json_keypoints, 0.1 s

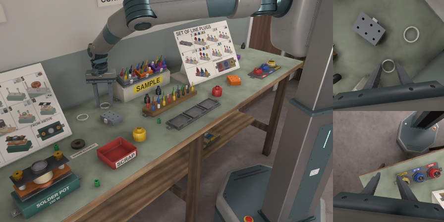R 450 -360 139, 0 0 -100, 0 100 0, 60. L 360 797 14, 0 0 -100, 23 97 0, 49. Base. Camera -795 898 651, 81 -29 -52, -33 -94 0
{"right": {"points": [450.2, -360.2, 258.8, 449.9, -400.3, 138.9, 450.0, -320.5, 138.8]}, "left": {"points": [360.7, 796.5, 133.6, 368.4, 830.2, 13.6, 352.2, 763.1, 13.6]}, "base": [0.0, 0.0, 0.000]}

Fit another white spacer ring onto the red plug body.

{"right": {"points": [450.1, -360.5, 258.8, 449.9, -400.4, 138.8, 449.9, -320.7, 138.8]}, "left": {"points": [361.1, 796.2, 144.5, 368.6, 829.0, 24.6, 353.1, 764.1, 24.5]}}
